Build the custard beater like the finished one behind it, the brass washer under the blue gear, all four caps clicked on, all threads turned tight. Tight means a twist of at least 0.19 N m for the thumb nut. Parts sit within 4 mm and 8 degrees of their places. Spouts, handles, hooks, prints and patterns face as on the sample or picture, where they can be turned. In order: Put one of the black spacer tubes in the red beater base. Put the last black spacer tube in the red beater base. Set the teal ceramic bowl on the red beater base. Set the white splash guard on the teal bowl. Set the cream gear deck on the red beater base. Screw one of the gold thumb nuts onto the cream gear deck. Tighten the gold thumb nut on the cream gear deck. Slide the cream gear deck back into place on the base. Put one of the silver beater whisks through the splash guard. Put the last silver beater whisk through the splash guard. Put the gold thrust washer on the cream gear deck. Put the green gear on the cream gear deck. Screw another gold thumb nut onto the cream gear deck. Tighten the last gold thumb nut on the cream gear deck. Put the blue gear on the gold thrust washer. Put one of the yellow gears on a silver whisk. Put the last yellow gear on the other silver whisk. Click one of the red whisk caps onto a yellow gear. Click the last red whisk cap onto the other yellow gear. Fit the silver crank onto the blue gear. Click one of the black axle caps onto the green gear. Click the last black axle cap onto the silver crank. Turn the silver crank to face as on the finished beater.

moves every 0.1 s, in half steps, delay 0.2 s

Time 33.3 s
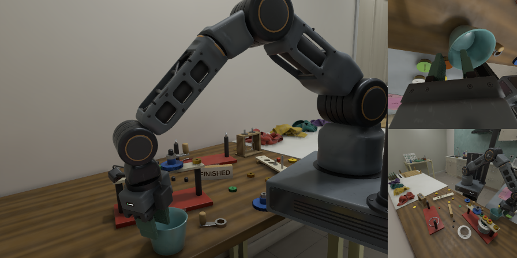C511 R478580370509598516546482587034e536476384

R500508500
hold
R503500500500500500472
hold
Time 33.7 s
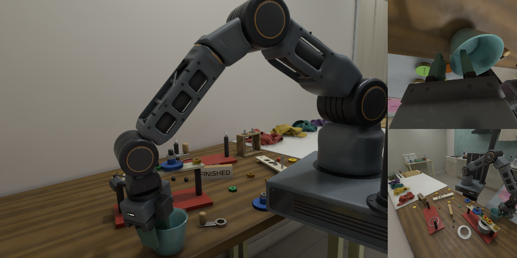C511 R478584370508598516546482587034e534478383

R500498500
hold
hold
hold
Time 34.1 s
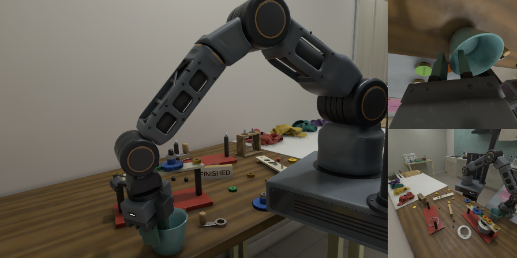C511 R478583370508598516546482587021e534478383

hold
hold
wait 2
R500476500
R500448503
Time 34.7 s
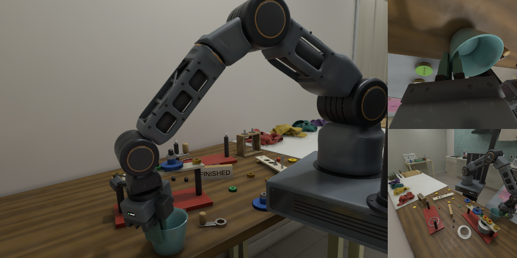C511 R478583370508598516546482587007e534478383

R502416507
R502398515
R503392527
R505394537
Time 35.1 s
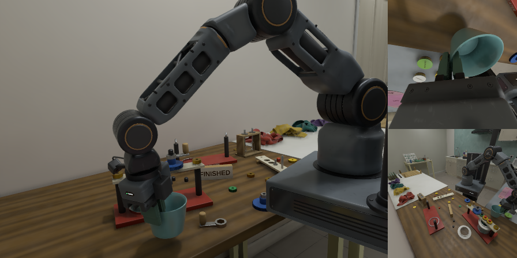C511 R478571371508598516546482587007e538473385

R507400549
R507408563
R510420576
R510428584
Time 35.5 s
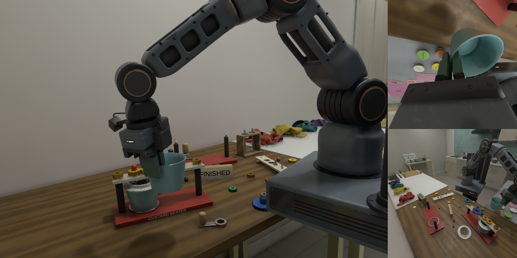C511 R479549380508598515546483587007e547462391

R510438593
R512450600
R514462604
R514470607
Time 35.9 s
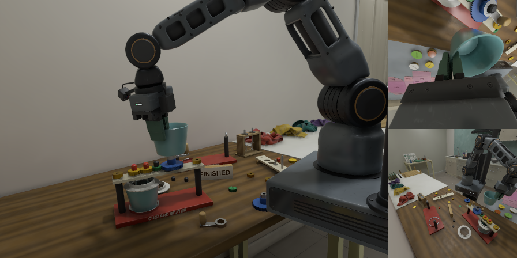C511 R481535398508598515546483587007e554455399

R514480610
R513488611
R511494613
R513500611
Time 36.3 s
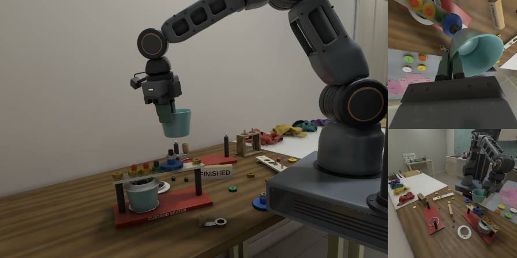C511 R483530421508599515546483587007e559452406

R513508611
R513516611500498500500
R514522610
R513526608
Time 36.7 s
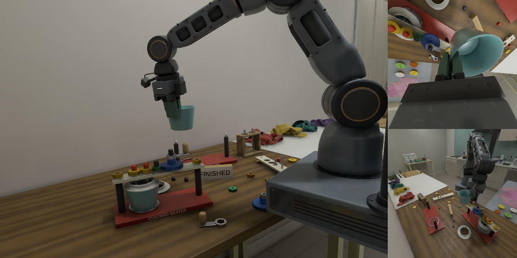C511 R485530444508599515545483587007e559453414

R512532606
R512540606
R512546603
R512552600
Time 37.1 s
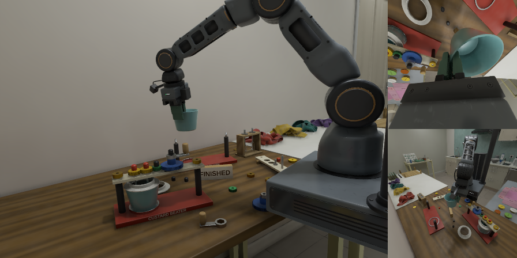C511 R488536467508599514545483588007e556457423

R510560593
R510568587
R507576579
R506586570
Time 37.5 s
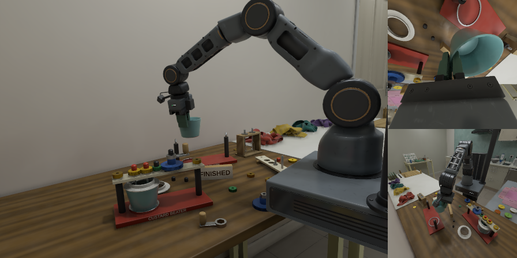C511 R490548487508599514545483588007e551465434

R504590552
R503588535
R501572517
R500552506
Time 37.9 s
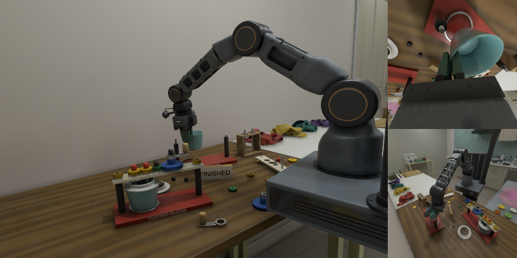C511 R492566501508599514545483588007e547476445

R500526500
hold
R499500499
hold
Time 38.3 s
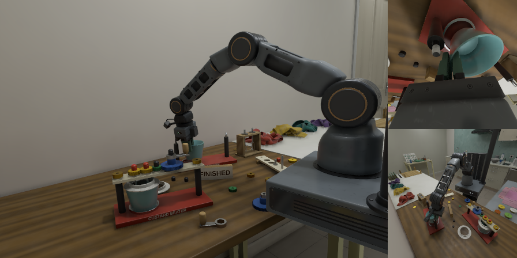C511 R492575503508599515545483588007e544483448

hold
R500498500
R494502497503500500500
R484508494
R481516491501498501500
